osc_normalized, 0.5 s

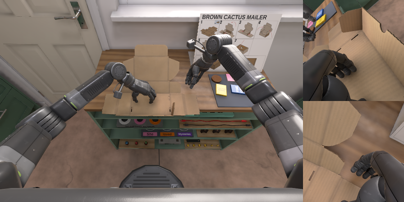R 532 -193 866, -55 27 -79, 82 -1 -57, 60, tips 15 9 124, 21 84 126, 4 84 125, -12 85 122, -27 86 110. L 470 40 807, 1 0 -100, 1 100 0, 57, tips 15 -11 124, 21 -82 125, 4 -84 125, -13 -85 122, -28 -87 109. Base. Head 0 55. Camera 73 -1 1400, 56 0 -83, 0 -100 0

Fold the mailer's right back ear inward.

[0.024, 0.192, -0.145, 0.005, 0.003, 0.003, -0.24, 0.000, 0.000, 0.000, 0.000, 0.000, 0.000, 0.000, 0.000, 0.000, 0.000, 0.000, 0.000, 0.000, 0.000, 0.000, 0.003, -0.002, -0.001, 0.000, 0.000, 0.000, -0.20, 0.000, 0.000, 0.000, 0.000, 0.000, 0.000, 0.000, 0.000, 0.000, 0.000, 0.000, 0.000, 0.000, 0.000, 0.000, 0.000, 0.000, 0.000, 0.000, 0.000]
